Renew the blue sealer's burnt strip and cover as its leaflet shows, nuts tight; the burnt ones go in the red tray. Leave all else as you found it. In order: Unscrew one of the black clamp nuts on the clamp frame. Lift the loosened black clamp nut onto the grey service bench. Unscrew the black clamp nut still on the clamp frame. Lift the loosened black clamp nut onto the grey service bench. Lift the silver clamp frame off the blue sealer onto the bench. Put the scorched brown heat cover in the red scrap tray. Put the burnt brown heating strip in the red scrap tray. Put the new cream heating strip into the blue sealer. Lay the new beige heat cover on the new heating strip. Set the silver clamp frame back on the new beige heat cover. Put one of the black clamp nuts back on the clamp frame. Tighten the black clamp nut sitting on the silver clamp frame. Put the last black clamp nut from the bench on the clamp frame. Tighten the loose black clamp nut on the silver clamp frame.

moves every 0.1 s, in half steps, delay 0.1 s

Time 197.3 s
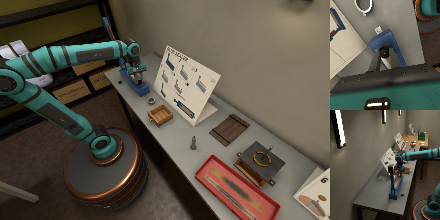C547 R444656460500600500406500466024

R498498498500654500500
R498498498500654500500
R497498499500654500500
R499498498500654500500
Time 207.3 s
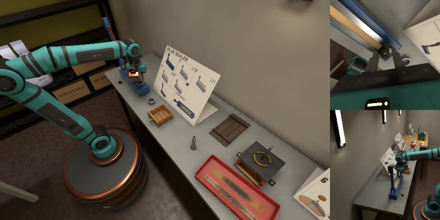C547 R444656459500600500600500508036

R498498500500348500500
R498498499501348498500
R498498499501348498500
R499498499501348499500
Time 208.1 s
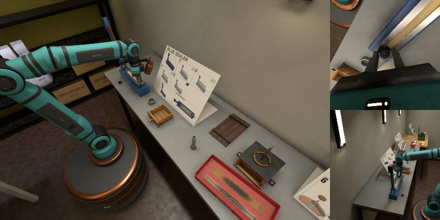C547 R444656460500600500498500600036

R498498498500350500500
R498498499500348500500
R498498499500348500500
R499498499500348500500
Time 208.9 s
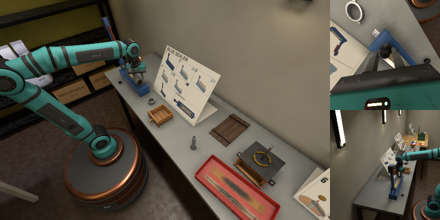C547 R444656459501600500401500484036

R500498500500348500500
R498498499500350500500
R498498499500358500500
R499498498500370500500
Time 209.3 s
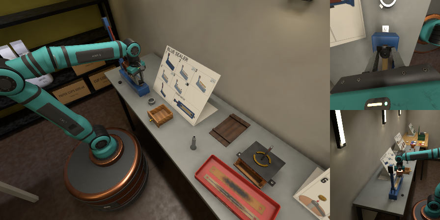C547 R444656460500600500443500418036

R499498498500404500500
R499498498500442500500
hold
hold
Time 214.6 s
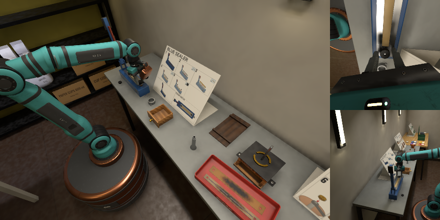C547 R444656460500600500560500580036

R499498498500342500500
R500498498500344500500
R498498498500344500500
R498498499500344500500
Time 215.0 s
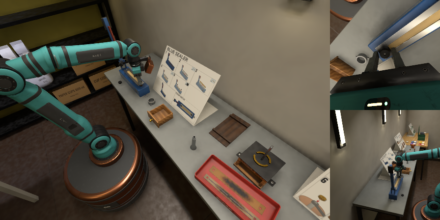C547 R444656460500600500471500596036

R498498499500344500500
R498498499500344500500
R499498498500344500500
R499498498501344502500
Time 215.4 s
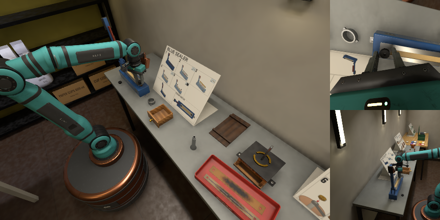C547 R444656460500600499410500543036

R500498498500342502500
R500498498500342502500
R498498498500344500500
R498498499500346500500
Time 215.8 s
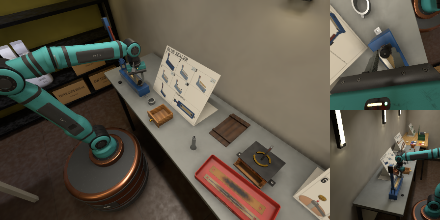C547 R444656460500600500407500462036

R498498499500354500500
R500498500500370500500
R500500500500408500500
R499498498500446500500
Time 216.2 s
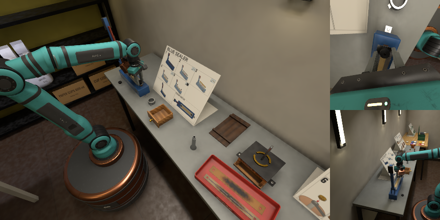C547 R444656460500600500461500408036

hold
R498498498
hold
hold
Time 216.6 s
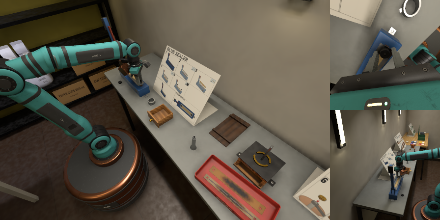C547 R444656459500600500484500401036

R500498498500516500464
R500498498500536500500
R500498498500574500500
R500498498500610500500
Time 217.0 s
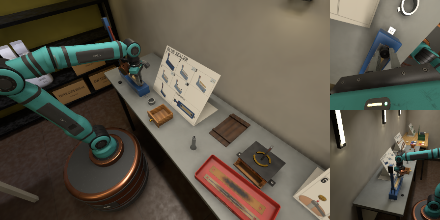C547 R444656460500600500475500403025

R499498498500636500500
R499498498500650500500
R499498498500654500500
R499498499500656500500
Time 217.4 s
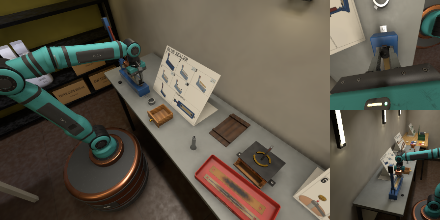C547 R444656460500600500419500442024

R498498499500656500500
R498498499500656500500
R498498498500658500500
R498498498500658500500
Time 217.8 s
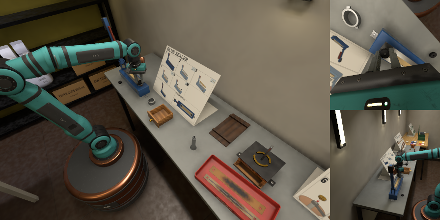C547 R444657460500600500402500521024

R497498499500658500500
R499498498500656500500
R499498499500656500500
R498498499500656500500
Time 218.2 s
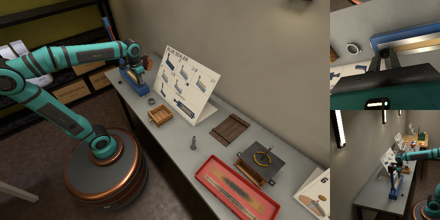C547 R444657460500600500450500586024

R498498499500656500500
R498498500500656500500
R498498498500656500500
R498498498500658500500
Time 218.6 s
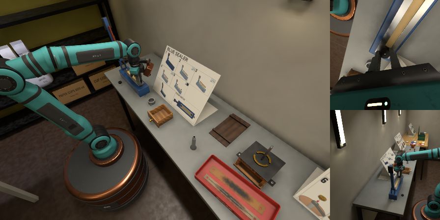C547 R444657460500600500530500595024

R497498499500658500500
R499498498500658500500
R499498499500656500500
R498498499500656500500
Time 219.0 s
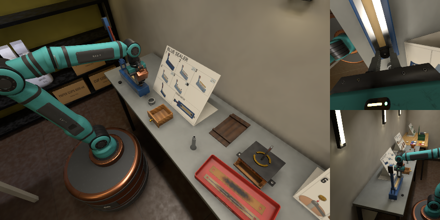C547 R444657459500600500591500542025

R498498499500656500500
R498498500500648500500
R498498498500634500500
R498498499500594500500
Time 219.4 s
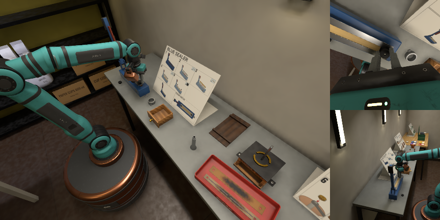C547 R444657460500600500594500465025

R499498498501558502500
hold
hold
hold
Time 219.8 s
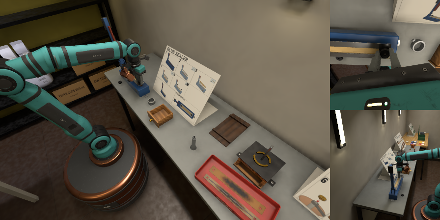C547 R444657460500600500577500437025

R499498498
R499498498500500500519
hold
hold
hold
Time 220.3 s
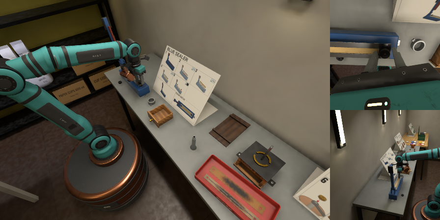C547 R444657459500600500577500436044

R499496498
R499478498
R496458501502500499500
R467448514508494494500
R430454532517484486500
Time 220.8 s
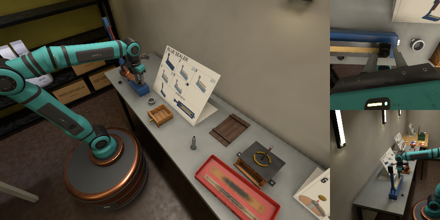C547 R444655459500600500577500436044

R388476550528474480500
R360500562536468474500
R346520568541464475500
R343528571545462477500
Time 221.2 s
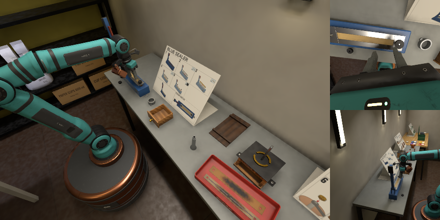C547 R431650466508599511583500444044

R348532569546462479500
R353534565545464483500
R379538553538470486500
R410542538527478493500
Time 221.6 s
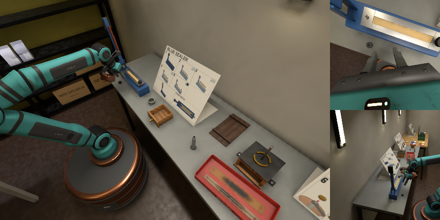C547 R408654477516592535592499461044

R446534522518486496500
R472522512
hold
hold
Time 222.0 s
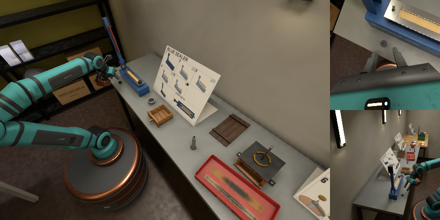C547 R397660481515587547595499470044

R498502501501500502500
hold
hold
R503516510
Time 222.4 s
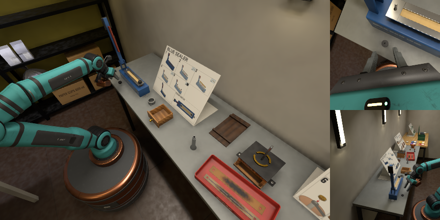C547 R397660481515586548596500470044

R507534521
R511560534
R513574542
R513572542
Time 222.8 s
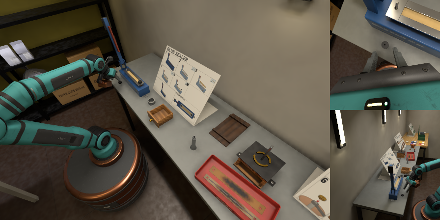C547 R397664484515587548596500470044

R511560534
R507538521
R501520510
hold
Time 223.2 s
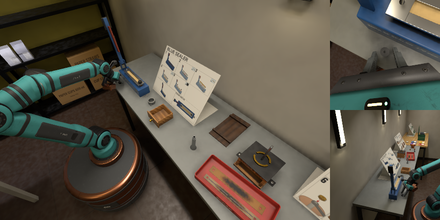C547 R399674489515587548596500470044

hold
R500498500
R500498500
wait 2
R500498500500500500460
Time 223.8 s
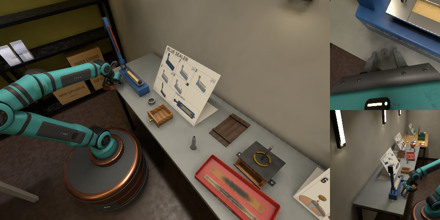C547 R399675490515587548596500470044

R500498500500500500460
R500498500500500500463
hold
R499488498500494500500
R497472499500482500500
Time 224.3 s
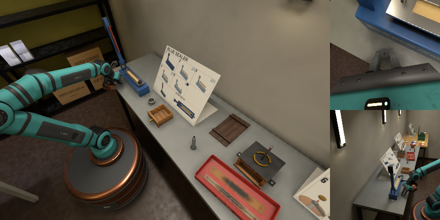C547 R399675490515587548596500470024

R499452496502466499500
R498440492506448498500
R499434486510434498500
R499436484512424500500
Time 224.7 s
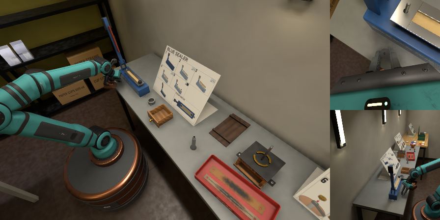C547 R399670490508586550599500484024

R501436484514416501500
R502440486514410502500
R509442495512396504500
R517444507509382504500
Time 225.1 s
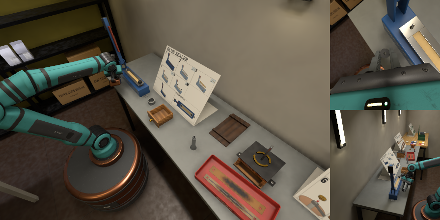C547 R399661487486583554597500525024

R528448522506370507500
R537452536503364507500
R544460544500362503500
R547466547498362497500
